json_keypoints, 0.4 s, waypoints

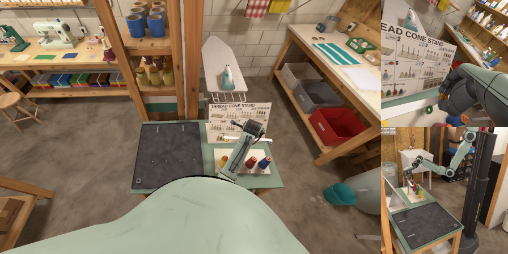R 635 -228 1044, 1 0 -100, 82 -57 1, 17, tips 18 38 148, 31 70 149, 8 77 150, -13 51 67. Base. Head 12 54. Camera 102 15 1806, 57 12 -81, 20 -98 0
{"arm": {"points": [633.6, -227.8, 1164.2, 619.5, -217.2, 1044.1, 650.1, -238.2, 1044.4], "thumb": [17.8, 37.6, 147.7], "index": [31.0, 70.3, 149.0], "middle": [8.5, 77.4, 150.0], "ring": [-13.4, 51.5, 67.2]}, "base": [0.0, 0.0, 0.000], "head": [0.201, 0.949]}

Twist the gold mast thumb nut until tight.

{"arm": {"points": [633.1, -229.2, 1164.3, 629.8, -220.3, 1044.3, 637.7, -238.7, 1044.4], "thumb": [23.8, 55.6, 142.0], "index": [29.1, 64.5, 147.1], "middle": [7.4, 60.8, 143.1], "ring": [-13.4, 51.2, 67.0]}}
